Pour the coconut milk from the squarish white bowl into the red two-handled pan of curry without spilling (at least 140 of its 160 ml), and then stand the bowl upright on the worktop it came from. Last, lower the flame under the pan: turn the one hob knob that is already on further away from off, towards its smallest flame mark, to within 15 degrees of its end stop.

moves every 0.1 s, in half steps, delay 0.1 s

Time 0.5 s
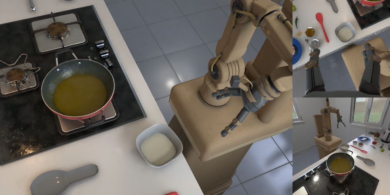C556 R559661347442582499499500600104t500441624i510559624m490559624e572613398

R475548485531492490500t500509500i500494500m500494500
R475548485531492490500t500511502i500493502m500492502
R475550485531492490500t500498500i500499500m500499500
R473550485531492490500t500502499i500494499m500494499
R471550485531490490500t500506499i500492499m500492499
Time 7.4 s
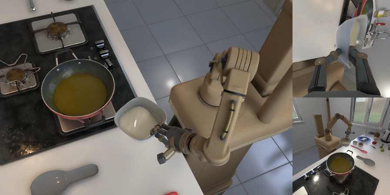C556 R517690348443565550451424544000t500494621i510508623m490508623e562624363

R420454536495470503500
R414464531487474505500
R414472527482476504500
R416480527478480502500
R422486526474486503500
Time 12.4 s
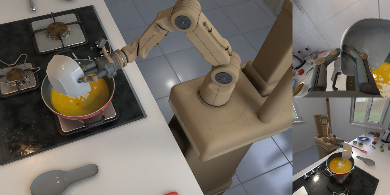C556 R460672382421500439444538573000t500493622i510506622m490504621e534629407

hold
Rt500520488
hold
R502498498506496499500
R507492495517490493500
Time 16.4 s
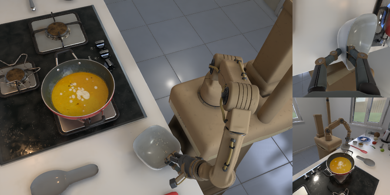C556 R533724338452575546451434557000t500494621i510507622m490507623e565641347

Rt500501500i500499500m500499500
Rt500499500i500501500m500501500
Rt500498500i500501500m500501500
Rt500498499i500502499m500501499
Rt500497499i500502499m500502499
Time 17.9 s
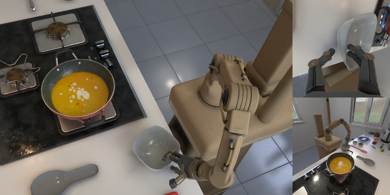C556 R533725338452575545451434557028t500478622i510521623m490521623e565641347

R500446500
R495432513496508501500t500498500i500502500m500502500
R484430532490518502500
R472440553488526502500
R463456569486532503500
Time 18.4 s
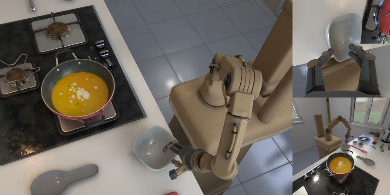C556 R531711340454577545455436563033t500476622i510523623m490523623e564631354

R458472576487534505500
R457482580489534504500
R457490582489534504500
R457496582487534505500
R459500582487532507500
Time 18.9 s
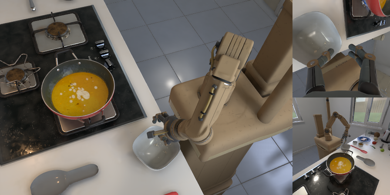C556 R520703363468582546482446583033t500476622i510523623m490523623e557620372

R459502582487532507500
R461502581487534507500
R461502581487534509500
R462502583487532509500
R463502583487532509500
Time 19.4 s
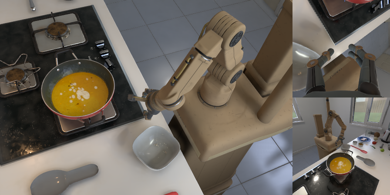C556 R510704383476587544509457590033t500476622i510523623m490523623e554618382

R463500583487532509500
R463500583487532509500
R465500582488532511500
R466498584488532511500
R466498584486532513500
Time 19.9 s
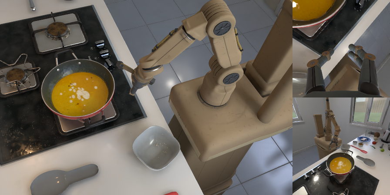C556 R501704405482591538539471587033t500476622i510523623m490523623e550617391

R466500584486530513500
R464500585488530513500
R462502583489530515500
R457510580489530516500
R452516577489530516500
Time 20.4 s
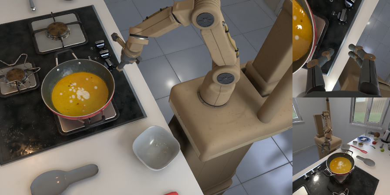C556 R492704427482593531566488575033t500476622i510523623m490523623e545620402

R447528570489530515500
R444540558490530512500
R451542538494524509500
R463536520495516507500
R479522508
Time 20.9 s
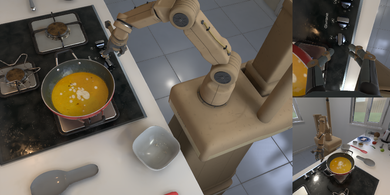C556 R478712444479594526584504555033t500476622i510523623m490523623e533631412

hold
hold
hold
R497520507t500501500i500499500m500499500
R496540513500502500500t500502500i500497500m500498500
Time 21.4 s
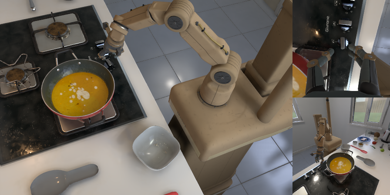C556 R476714445478594526585506552033t500476622i510523623m490523623e531634413

R496546513t500503500
R494544509502500500500t500510497i500492498m500493498
R495538505t500503500i500497500m500496500
R496528503t500508498i500493498m500494499
R496514503t500498502i500501501m500500501
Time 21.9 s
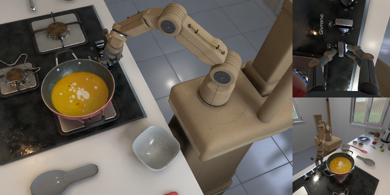C556 R475726448478594527586505552021t500482621i510518623m490518622e526642416

Rt500504499i500496499m500497499
R498502500t500497501i500502501m500501501
Rt500501501i500499501m500502501
Rt500502501i500497501
hold
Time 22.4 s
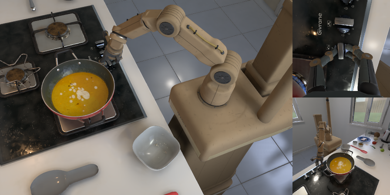C556 R475727448478594527586505552020t500483622i510516623m490518623e526642416

Rt500505500i500495500
Rt500505500i500494500
Rt500505500
Rt500501500i500499500m500499500
Rt500512494i500490495m500490497
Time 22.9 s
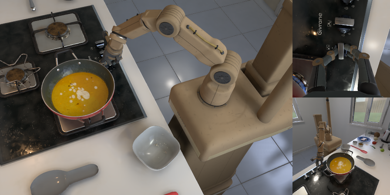C556 R475728448478594527585505552014t500487623i510512624m490520623e526643416

Rt500523486i500481490m500480492
Rt500530479i500475486m500474488
Rm500474488
Rm500473488
hold
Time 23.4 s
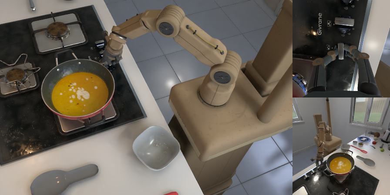C556 R475728448479594527586504552011t500489622i510510623m490519623e526643416

R500500500t500529481
hold
R500500500498498502500
R500500500498486502500
R500500502500472500500
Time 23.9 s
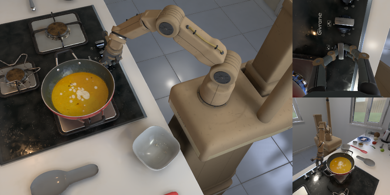C556 R475728448478594526585505553011t500489622i510510623m490519623e526642416

R500500502500464500500
R500500502498462502500
R500500502498460502500
R500500502500460502500
R500500502500460502500
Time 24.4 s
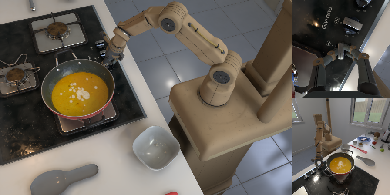C556 R475728448472594519565505576011t500489622i510510623m490519623e528641418

R500500502500462502500
R500500502498462500500
R500500502498460500500
R500500500498460502500
R500500500498460502500
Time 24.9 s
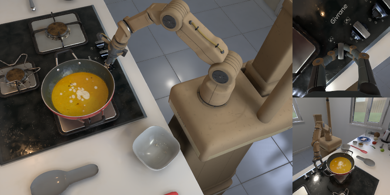C556 R475728448467594508534505594011t500489622i510510623m490519623e530642422

R498500500500460500500
R498500502500462500500
R500500502498462500500
R500500500498460500500
R498500500498462500500
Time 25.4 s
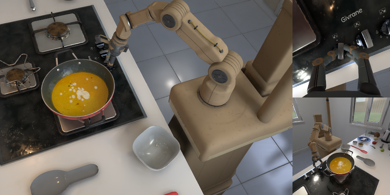C556 R475728448467594494495504600011t500489622i510510623m490519623e530646426

R500500500498468500500
R500500500498480502500
hold
hold
hold
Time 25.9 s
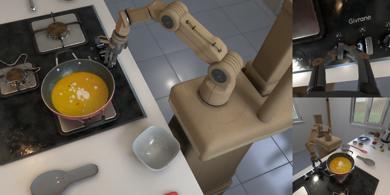C556 R475728449468594488477504597011t500488622i510510623m490518623e530648428

hold
hold
R501502496
hold
hold
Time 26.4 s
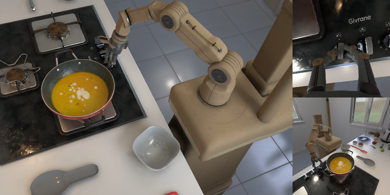C556 R475728448468594488477504597011t500489622i510511623m490519623e530647427

Rt500523487i500481491m500480493
Rt500508496i500493497m500493498
Rt500499500i500501500m500501500
Rt500499500i500501500m500501500
Rt500498500i500501500m500502500
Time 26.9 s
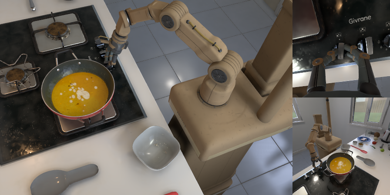C556 R475728448468594488477504597014t500487622i510513623m490519623e530647427

Rt500498500i500501500m500502500
Rt500492500i500506499m500506500
Rt500487500i500514499m500513500
Rt500486500i500517499m500514500
Rt500489500i500512500m500509500
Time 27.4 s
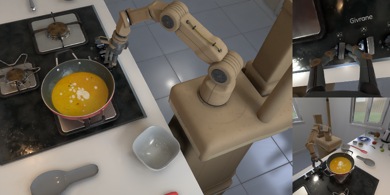C556 R475728448468594487476505597032t500478622i510521623m490528623e530648428

Rt500494500i500505500m500502500
Rm500498500
Rm500496500
hold
R500496500
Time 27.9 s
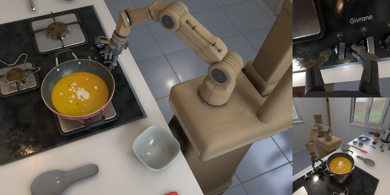C556 R475728448468594487476505597046t500470622i510529623m490532623e530648428

R500480500
R502460502t500497500i500503500m500502500
R507438503t500491500i500509500m500508500
R513422504t500486500i500514500m500514500
R526418507t500482500i500517500m500517500
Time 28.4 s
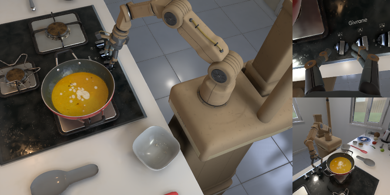C556 R476719449467594487476505597050t500468622i510532623m490532623e532643427

R535422511t500483500i500519500m500519500
R533440512t500481500i500519500m500519500
R526462509t500484500i500516500m500516500
R513482504
hold
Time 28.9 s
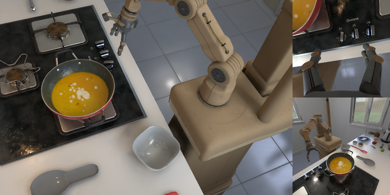C556 R485700451467594487476505597106t500439623i510561623m490561623e541632424

R498500500
hold
R500502500
hold
hold
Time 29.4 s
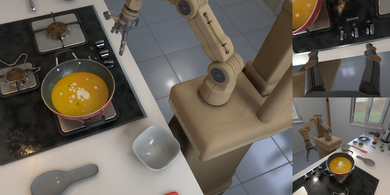C556 R485700451468594487476505597106t500436622i510563623m490563623e541632424

hold
hold
hold
hold
hold
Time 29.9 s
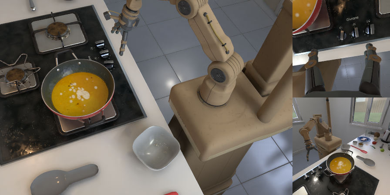C556 R485700451468594487476505597106t500436622i510563623m490563623e541632424

hold
hold
hold
hold
hold
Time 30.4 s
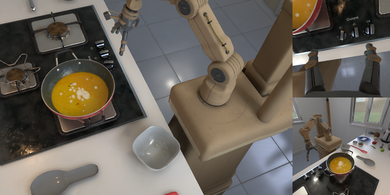C556 R485700451468594487476505597106t500436622i510563623m490563623e541632424

hold
hold
hold
hold
hold
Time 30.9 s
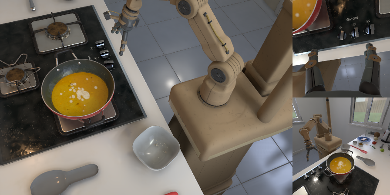C556 R485700451468594487476505597106t500436622i510563623m490563623e541632424

done
